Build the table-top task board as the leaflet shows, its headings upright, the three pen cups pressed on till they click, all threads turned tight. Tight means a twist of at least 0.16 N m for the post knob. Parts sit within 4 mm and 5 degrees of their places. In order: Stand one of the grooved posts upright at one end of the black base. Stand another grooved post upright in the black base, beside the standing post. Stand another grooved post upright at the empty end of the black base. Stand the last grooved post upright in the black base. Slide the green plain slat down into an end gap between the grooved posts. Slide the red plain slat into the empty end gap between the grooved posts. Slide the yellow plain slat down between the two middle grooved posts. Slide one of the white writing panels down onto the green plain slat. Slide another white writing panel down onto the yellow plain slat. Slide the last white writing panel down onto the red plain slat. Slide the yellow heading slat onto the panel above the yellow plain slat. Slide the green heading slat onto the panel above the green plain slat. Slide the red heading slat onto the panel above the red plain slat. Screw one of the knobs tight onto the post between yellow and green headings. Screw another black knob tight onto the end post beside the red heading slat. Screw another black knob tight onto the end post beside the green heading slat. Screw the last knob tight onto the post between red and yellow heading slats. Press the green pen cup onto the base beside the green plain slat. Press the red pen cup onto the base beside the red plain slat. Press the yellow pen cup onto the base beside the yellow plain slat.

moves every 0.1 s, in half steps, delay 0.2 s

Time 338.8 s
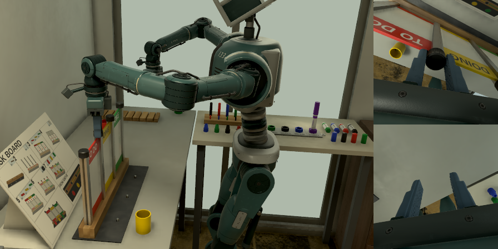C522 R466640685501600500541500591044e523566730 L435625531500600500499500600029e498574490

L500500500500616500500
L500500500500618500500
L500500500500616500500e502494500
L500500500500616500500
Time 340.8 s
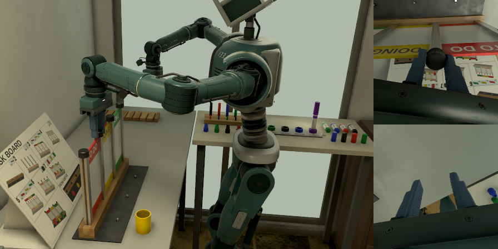C522 R466640685501600500541500591044e523566730 L435625531500600500469500405029e498576490

L500500500500384500500
L500500500500384500500
L500500500500382500500
L500500500500384500500
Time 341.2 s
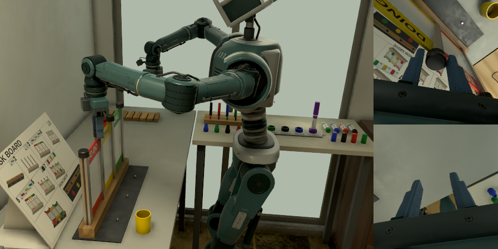C522 R466640685501600500541500591044e523566730 L435625531500600500553500415036e498575490

L500500500500384500500e502492500
L500500500500384502500
L500500500500384502500
L500500500500384500500
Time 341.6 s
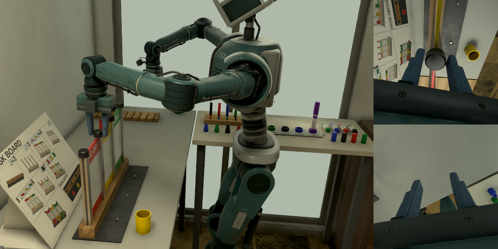C522 R466640685501600500541500591044e523566730 L435625531500600500599500487036e498575490

L500500500500384500500
L500500500500384500500
L500500500500384500500e502492500
L500500500500384500500
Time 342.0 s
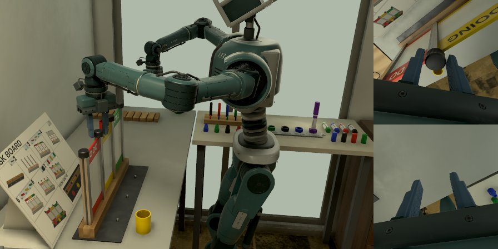C522 R466640685501600500541500591044e523566730 L435625531500600500573500569036e498575490

L500500500500384500500
L500500500500384500500
L500500500500384500500
L500500500500384500500
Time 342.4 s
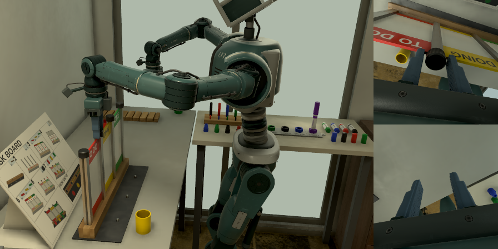C522 R466640685501600500541500591044e523566730 L435625531500600500493500600036e498574490

L500500500500384500500e502492500
L500500500500382500500
L500500502500382500500
L500500500500384500500
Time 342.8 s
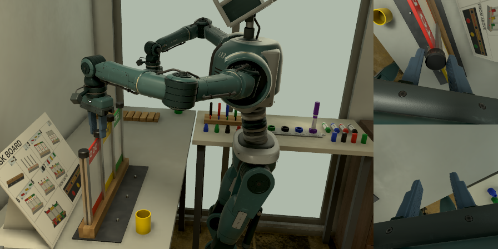C522 R466640685501600500541500591044e523566730 L435625531501600500418500557036e498574490

L500500500500386500500
L500500500500384500500e502492500
L500500500500400500489
L500500500500482500500
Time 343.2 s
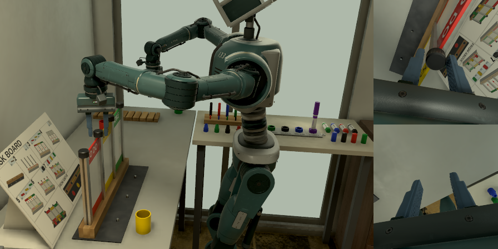C522 R466640685501600500541500591044e523566730 L435625531500600500404501473036e498573490

L500500500500570500500
L500500500500610500500
L500500500500616500500
L500500500500616500500
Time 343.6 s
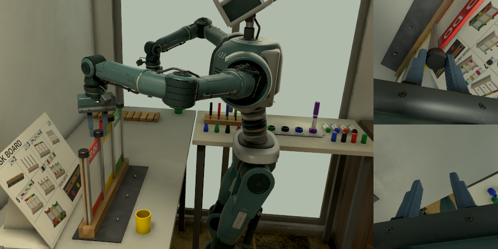C522 R466640685501600500541500591044e523566730 L435625531500600500402500479029e498573490

L500500500500616500500e500500500
L500502500500616500500
L500502500500616500500
L500502500500616500500
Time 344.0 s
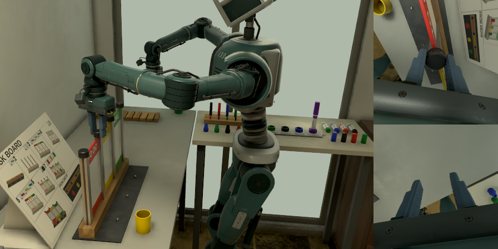C522 R466640685501600500541500591044e523566730 L435625531500600500422500563029e498574490

L500502500500616500500e500500500
L500502500500616500500
L500500500500618500500
L500502500500618500500
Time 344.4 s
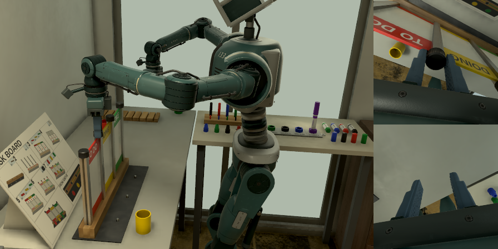C522 R466640685501600500541500591044e523566730 L435625531500600500499500600029e498574490

L500502500500616500500e500500500
L500502500500614500500
L500502500500616500500
L500502500500616500500
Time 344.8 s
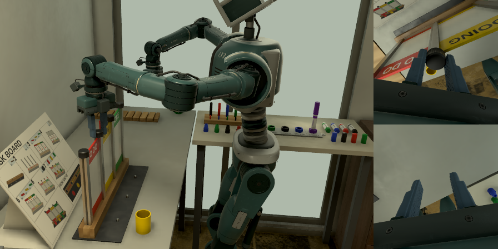C522 R466640685501600500541500591044e523566730 L435625531500600500577500564029e498575490

L500500500500616500500e500498500
L500502500500616500500
L498502500500616500500
L500502500500616500500
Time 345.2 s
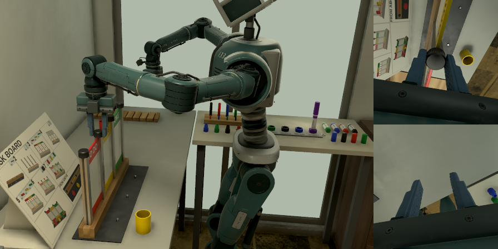C522 R466640685501600500541500591044e523566730 L435625531500600500598500481029e498575490

L500502500500616500500
L500502500500616500500e500498500
L500500500500616500500
L500500500500616500500
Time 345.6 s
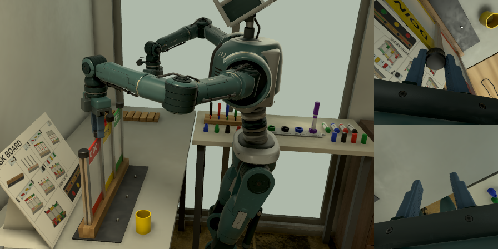C522 R466640685501600500541500591044e523566730 L435625531500600500547500412029e498576490

L500502500500608500500
L500500500500568500500
hold
L500500500500504500500
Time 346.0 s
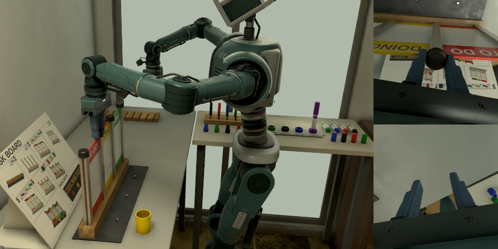C522 R466640685501600500541500591044e523566730 L435625531500600500469500405029e498576490

hold
hold
L500500500500450500510
L500500500500400500507e502492500
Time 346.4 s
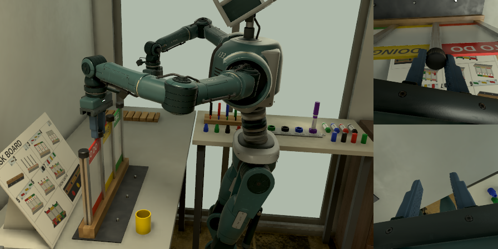C522 R466640685501600500541500591044e523566730 L435625531500600500464500407029e498576490

L500500500500386500500
L500500500500386500500
L498500500500384500500
L498500500500384500500
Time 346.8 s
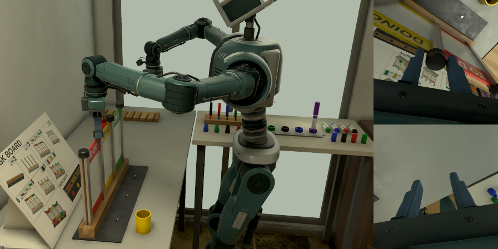C522 R466640685501600500541500591044e523566730 L435625531500600500533500405036e498576490

L500500500500384502500e500496500
L500500500500384502500
L500500500500384500500
L500502500502384500500
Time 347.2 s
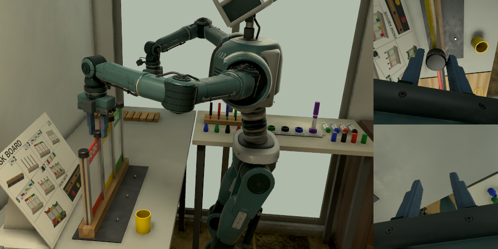C522 R466640685501600500541500591044e523566730 L435625531500600500594500465036e498575490

L500500500500384500500e502492500
L500500500500384500500
L500500500500384500500
L500500500500384500500
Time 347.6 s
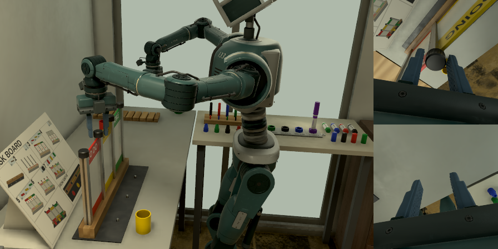C522 R466640685501600500541500591044e523566730 L435625531500600500586500551036e498575490

L500500500500384500500
L500500500500384502500e500496500
L500500500500384500500
L500498500500384500500
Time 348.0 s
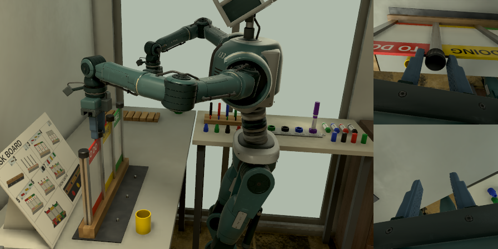C522 R466640685501600500541500591044e523566730 L435625531500600500515500599036e497575490

L500500500500384500500
L502500500500400500489e502492500
L502500500500482500500
L500500500500570500500
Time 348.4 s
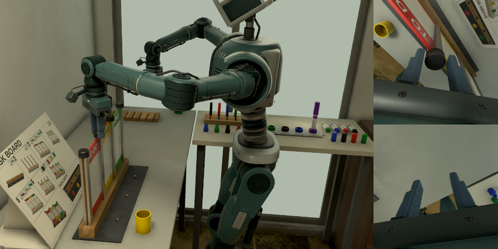C522 R466640685501600500541500591044e523566730 L435625531500600500434500575035e498574490

L500500500500610500500
L500500500500616500500
L500500500500616500500
L500500500500616500500e500498500
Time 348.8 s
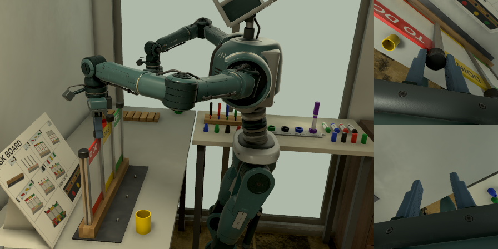C522 R466640685501600500541500591044e523566730 L435625531500600500478500597029e498574490

L500500500500616500500
L500500500500616500500
L500500500500616500500
L500500500500616500500
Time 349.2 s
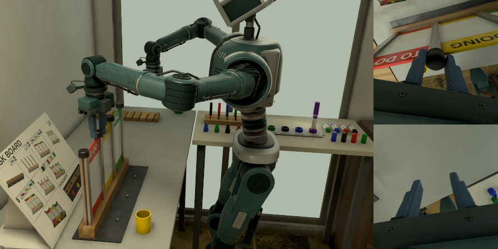C522 R466640685501600500541500591044e523566730 L435625531500600500561500579029e498574490

L500500500500616500500e502494500
L500500500500616500500
L500500500500616500500
L500498500500618500500
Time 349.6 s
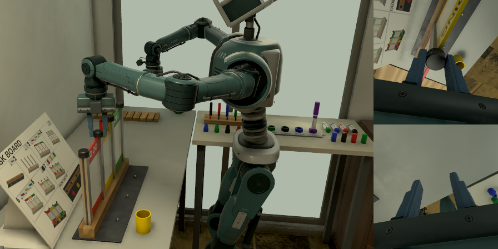C522 R466640685501600500541499591044e523566730 L435625531500600500600500503029e498575490

L500498500500616500500
L500500500500490500500
hold
hold
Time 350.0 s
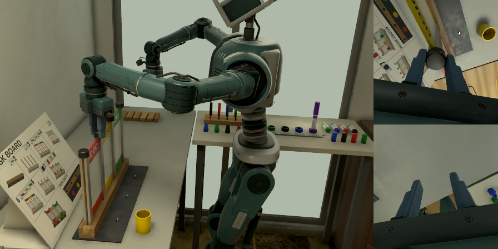C522 R466640685501600500541499591044e523566730 L435625531500600500575500434029e498576490

hold
hold
L500500500500514500492
L500500500500528500500
L500500500500522500500
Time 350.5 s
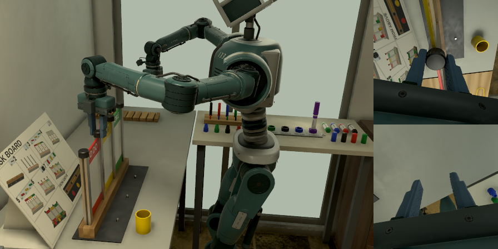C522 R466640685501600500541500591044e523566730 L435625531500600500589500453029e498576490

hold
hold
hold
hold
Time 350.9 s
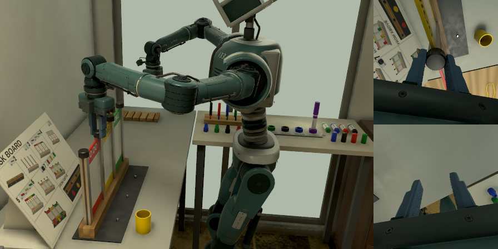C522 R466640685501600500541500591044e523566730 L435625531500600500582500442029e498576490

L500500500500506500500
L500500500500510500500
L500500500500508500500
hold
hold
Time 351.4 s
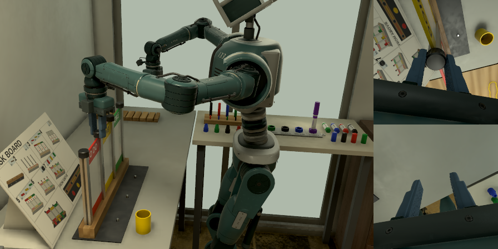C522 R466640685501600500541500591044e523566730 L435625531500600500580500439029e498576490

L500500500500502500515
hold
hold
hold
hold
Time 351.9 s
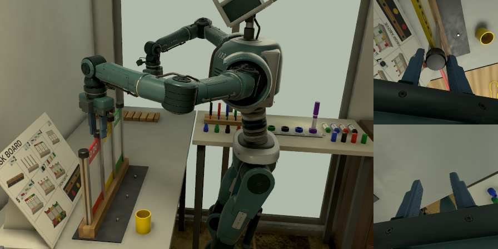C522 R466640685501600500541500591044e523566730 L435625531500600500579500439040e498576490

hold
R509492529 L500478500
R521488563500500500505 L500454500
R532492594 L502428502e497470507
R540502615500500500508 L502416502e497464509
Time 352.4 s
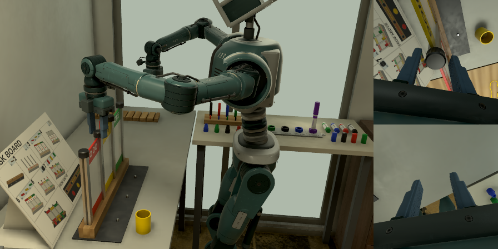C522 R466639687501600500541499591044e525567731 L434623530500600500579500438044e498576490

R541518621 L500424500
R541530619500496500504 L500444500
R537536611502478500500 L500470500
R534536602502456500503 L500490500
